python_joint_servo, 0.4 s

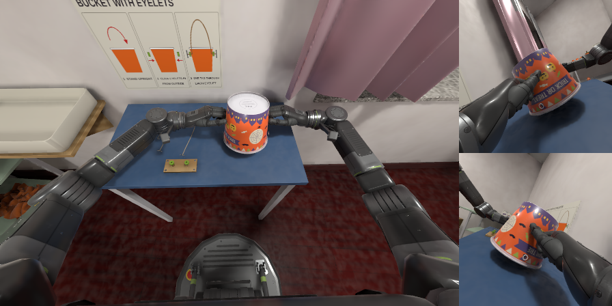R joints 48 36 -31 69 130 -73 -71, 547 -155 48, -6 76 -64, 29 63 72, 0, tips 65 96 80, 23 61 91, 5 61 95, -12 58 91, -29 52 78. L joints 59 31 -57 75 140 -50 -73, 549 9 47, -7 -76 -65, -28 64 -72, 0, tips 64 -96 80, 22 -60 90, 5 -62 95, -12 -57 90, -29 -52 78. Torso joints 174. Base. Head -2 47. Camera 159 -3 491, 54 -2 -84, -3 -100 0
right.servo_j([0.843, 0.636, -0.533, 1.210, 2.273, -1.276, -1.234])
right.gripper.move(0.000)
right.move_thumb(0.065, 0.096, 0.080)
right.move_index(0.023, 0.061, 0.091)
right.move_middle(0.005, 0.061, 0.095)
right.move_ring(-0.012, 0.058, 0.091)
right.move_little(-0.029, 0.052, 0.078)
left.servo_j([1.034, 0.547, -0.995, 1.305, 2.447, -0.869, -1.279])
left.gripper.move(0.000)
left.move_thumb(0.064, -0.096, 0.080)
left.move_index(0.022, -0.060, 0.090)
left.move_middle(0.005, -0.062, 0.095)
left.move_ring(-0.012, -0.057, 0.090)
left.move_little(-0.029, -0.052, 0.078)
torso.move(0.174)
base.move(0.000, 0.000, 0.000)
head.move(-0.028, 0.822)

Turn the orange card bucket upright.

right.servo_j([0.878, 0.695, -0.599, 1.275, 2.300, -1.256, -0.868])
right.move_thumb(0.064, 0.095, 0.080)
right.move_index(0.023, 0.062, 0.091)
right.move_middle(0.005, 0.062, 0.096)
right.move_little(-0.029, 0.053, 0.078)
left.servo_j([1.091, 0.588, -1.054, 1.365, 2.445, -0.857, -0.891])
left.move_index(0.022, -0.061, 0.092)
left.move_middle(0.005, -0.062, 0.096)
left.move_ring(-0.012, -0.058, 0.091)
left.move_little(-0.029, -0.053, 0.078)
head.move(-0.027, 0.820)
